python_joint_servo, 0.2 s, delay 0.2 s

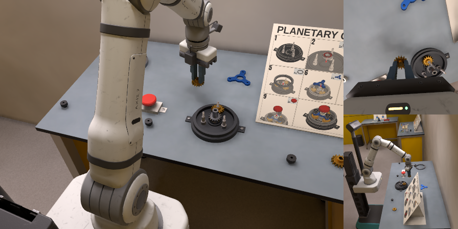R joints 0 22 107 1 50 18, 556 -2 100, 1 1 -100, -33 -94 -1, 18. Torso joints 453. Camera -187 -273 710, 64 33 -70, 39 -92 -7
arm.servo_j([0.008, 0.385, 1.876, 0.009, 0.875, 0.320])
arm.gripper.move(0.018)
torso.move(0.453)

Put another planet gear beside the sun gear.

arm.servo_j([0.104, 0.195, 2.104, 0.000, 0.841, 0.427])
arm.gripper.move(0.008)
